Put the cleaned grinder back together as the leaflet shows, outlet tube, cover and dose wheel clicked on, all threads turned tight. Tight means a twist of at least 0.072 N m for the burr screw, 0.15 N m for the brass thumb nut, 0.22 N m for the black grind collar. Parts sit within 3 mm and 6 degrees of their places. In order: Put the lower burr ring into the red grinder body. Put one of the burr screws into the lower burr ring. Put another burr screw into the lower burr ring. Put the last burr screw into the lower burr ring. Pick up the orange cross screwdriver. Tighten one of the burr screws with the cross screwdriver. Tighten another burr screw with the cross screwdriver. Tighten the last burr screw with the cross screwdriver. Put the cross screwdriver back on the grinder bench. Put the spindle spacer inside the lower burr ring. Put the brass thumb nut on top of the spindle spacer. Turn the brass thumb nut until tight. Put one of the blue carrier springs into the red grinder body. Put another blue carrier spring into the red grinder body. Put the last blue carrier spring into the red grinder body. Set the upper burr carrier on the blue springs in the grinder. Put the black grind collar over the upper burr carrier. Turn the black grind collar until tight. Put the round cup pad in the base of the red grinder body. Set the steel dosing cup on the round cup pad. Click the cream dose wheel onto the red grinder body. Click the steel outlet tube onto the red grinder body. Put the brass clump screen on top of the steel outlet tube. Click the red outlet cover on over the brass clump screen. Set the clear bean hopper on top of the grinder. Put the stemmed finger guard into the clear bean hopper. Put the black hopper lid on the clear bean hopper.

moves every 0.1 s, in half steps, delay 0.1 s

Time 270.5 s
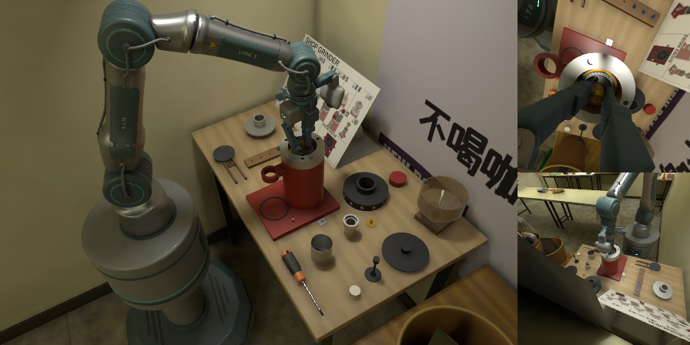C547 R511690451503600501590497543020e423591434

R498498489500628500500
R496498488498628500500
R492498490498628500500
R491498491500618500500
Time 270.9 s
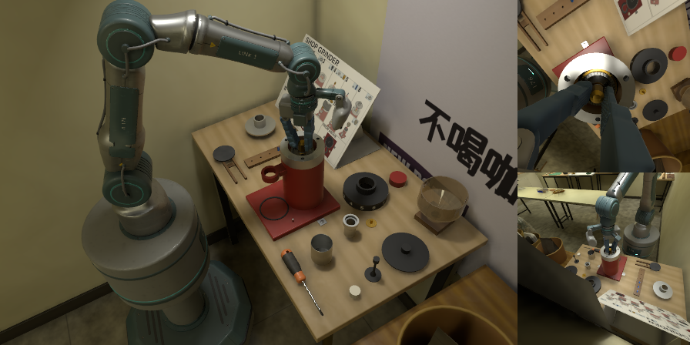C547 R511690449503600499591497458020e423591433

R494498495500578500500
hold
R498498499500506500500
hold
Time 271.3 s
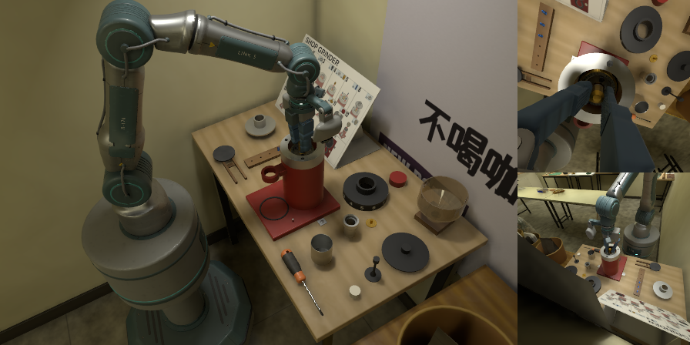C547 R511690448502600498554497416020e422591433

hold
R498498499500500500510
R498498499500500500507
hold
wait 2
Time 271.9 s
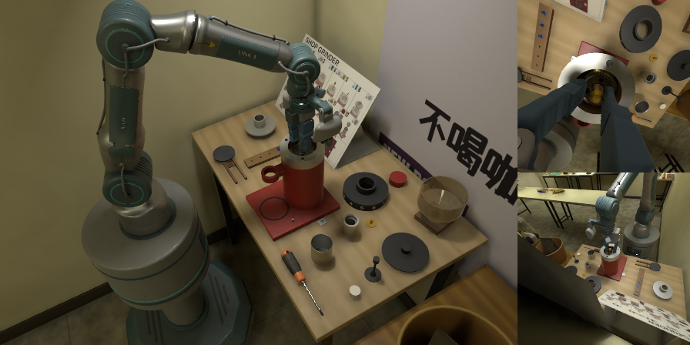C547 R511690448502600498553497416028e422591433

R498498499
R503496499500474500500
R505496503500426500500
R506498509498388499500
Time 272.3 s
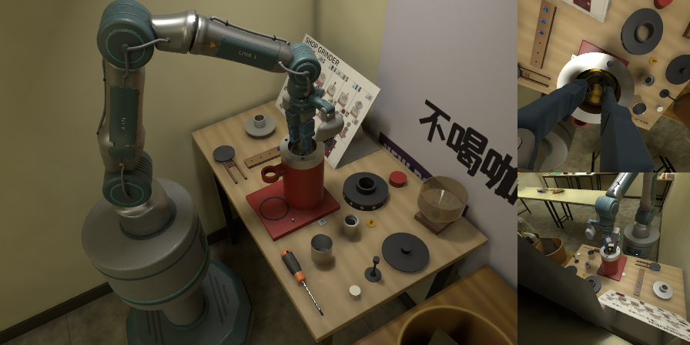C547 R511690448502600498563497422027e423591433

R504498513499374499500
R503498515500374500500
R499498515502374499500
R496498515502372500500
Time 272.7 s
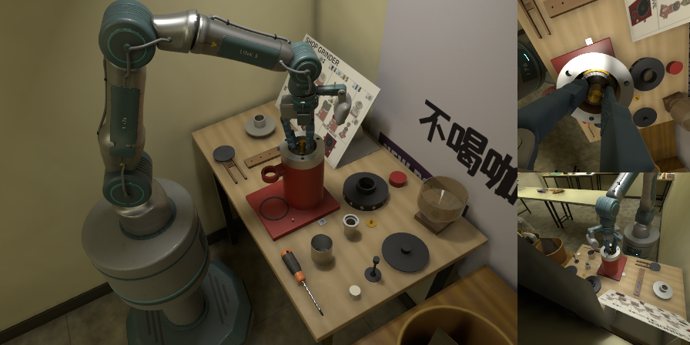C547 R512690450503600499600497496027e423591434

R493496514500372500500
R490496512500372500500
R488498509500374500500
R486498506500374500500
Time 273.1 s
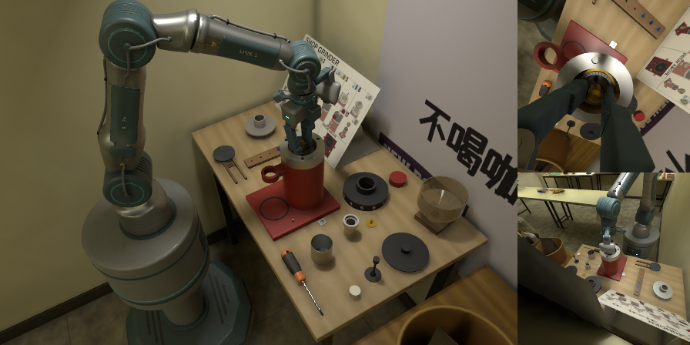C547 R511690453502600502566497575027e423591434

R483498504500374500500
R483498501500372500500
R484498499500372500500
R484498495500374500500
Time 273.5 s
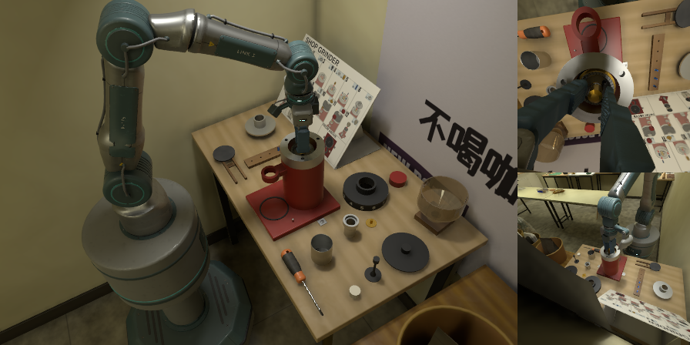C547 R508690453500600503484497599027e422591434

R486498492499374502500
R488498489499374502500
R490498487500372500500
R492498486500372500500
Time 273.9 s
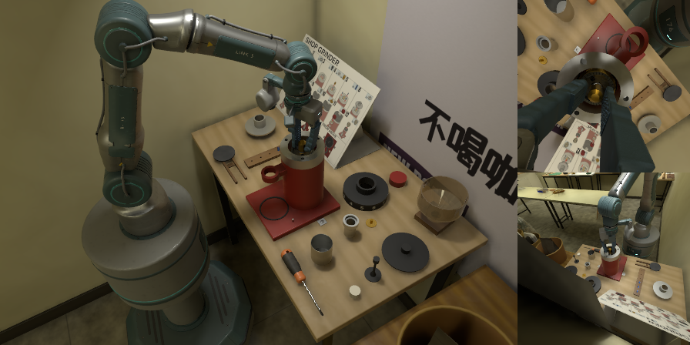C547 R506690452497600501409497541027e421591433

R495496485500372500500
R499498486498374500500
R502498486500374500500
R505498489500374500500
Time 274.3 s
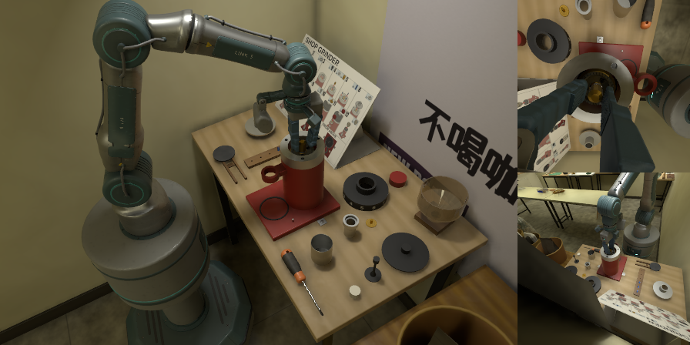C547 R506690449497600499406497466027e421591433

R508498488500372500500
R508498493498398499500
R504498499499446498500
R502496504499484498485
